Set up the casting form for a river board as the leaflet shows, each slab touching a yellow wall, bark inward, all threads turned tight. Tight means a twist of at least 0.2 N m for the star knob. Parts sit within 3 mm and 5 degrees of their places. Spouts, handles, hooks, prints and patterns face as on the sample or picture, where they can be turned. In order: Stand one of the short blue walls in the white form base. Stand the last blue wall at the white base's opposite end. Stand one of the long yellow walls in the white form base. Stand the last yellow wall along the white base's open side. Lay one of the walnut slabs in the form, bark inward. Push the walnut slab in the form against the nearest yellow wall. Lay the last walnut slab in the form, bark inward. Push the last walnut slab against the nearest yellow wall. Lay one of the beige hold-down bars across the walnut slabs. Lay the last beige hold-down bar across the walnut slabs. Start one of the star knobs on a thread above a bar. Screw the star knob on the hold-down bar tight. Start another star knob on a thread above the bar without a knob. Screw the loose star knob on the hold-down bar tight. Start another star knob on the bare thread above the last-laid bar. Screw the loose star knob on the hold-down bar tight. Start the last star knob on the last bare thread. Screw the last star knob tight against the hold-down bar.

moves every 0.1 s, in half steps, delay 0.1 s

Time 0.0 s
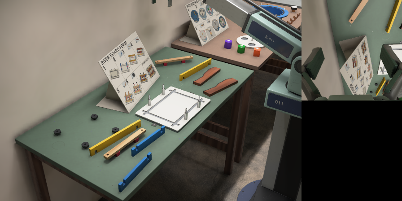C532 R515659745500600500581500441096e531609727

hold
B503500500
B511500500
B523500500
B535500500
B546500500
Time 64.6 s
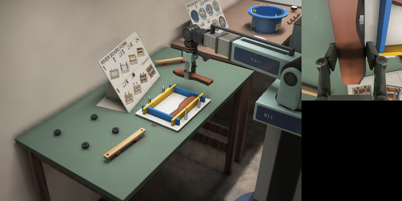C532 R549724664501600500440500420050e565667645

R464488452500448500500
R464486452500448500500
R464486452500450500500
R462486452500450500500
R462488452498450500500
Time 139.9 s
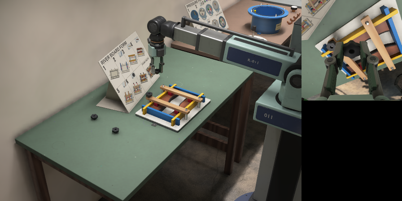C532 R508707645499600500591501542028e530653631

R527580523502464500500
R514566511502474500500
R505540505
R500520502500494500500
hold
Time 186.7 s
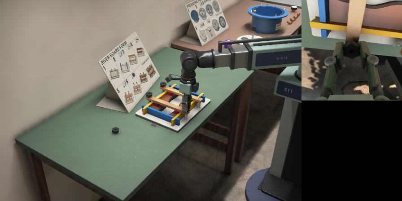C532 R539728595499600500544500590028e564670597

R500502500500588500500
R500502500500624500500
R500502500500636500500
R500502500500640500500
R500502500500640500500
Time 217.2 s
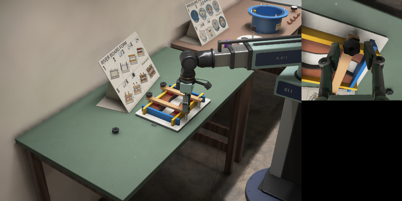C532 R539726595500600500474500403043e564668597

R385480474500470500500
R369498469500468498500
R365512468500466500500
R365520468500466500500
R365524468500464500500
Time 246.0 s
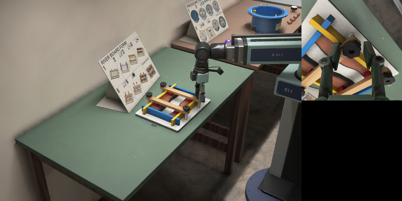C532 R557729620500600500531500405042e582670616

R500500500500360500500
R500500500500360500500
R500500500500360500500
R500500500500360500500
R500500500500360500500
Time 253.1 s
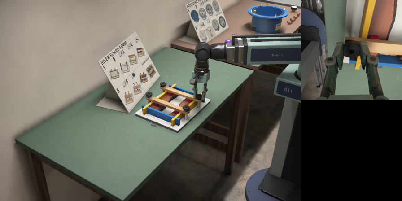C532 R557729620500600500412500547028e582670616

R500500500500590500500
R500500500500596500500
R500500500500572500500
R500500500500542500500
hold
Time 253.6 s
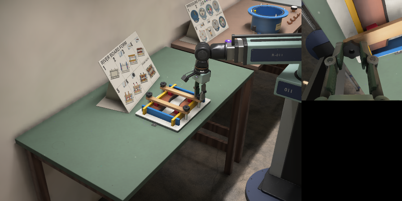C532 R557729620500600500447500585028e582670616

R500500500500510500500
hold
hold
hold
R500500500500506500515
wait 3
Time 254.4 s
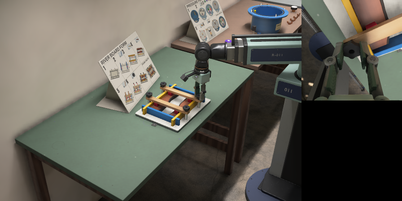C532 R557729620500600500451500587028e582670616

hold
hold
hold
hold
hold
hold
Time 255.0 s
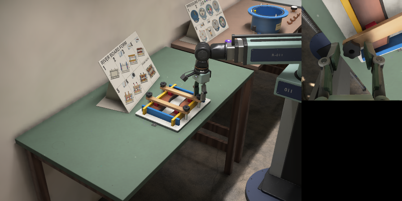C532 R557729620500600500452500588043e582670616

R500478500
R500450500500500500540
R500416500500500500540
R500394500500500500540
R500384500500500500540
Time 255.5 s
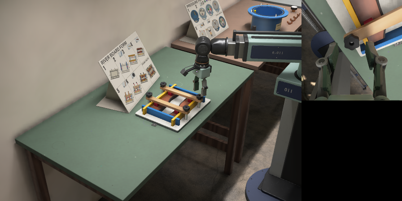C532 R557720620500600500453500588058e582665616

R500386500500500500526
R500404500
R500428500
R500458500
hold
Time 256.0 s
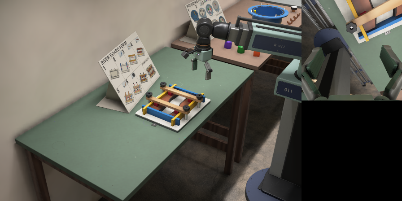C532 R557700620499600500453500588095e582648616

hold
hold
hold
hold
hold
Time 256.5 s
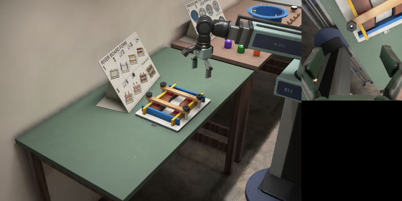C532 R557698620500600500453500588095e582646616

hold
hold
hold
hold
hold
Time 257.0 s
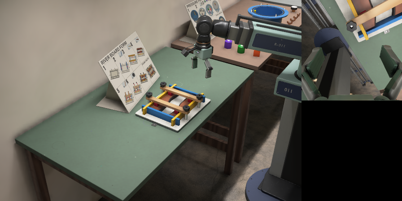C532 R557698620500600500453500588095e581646616

done
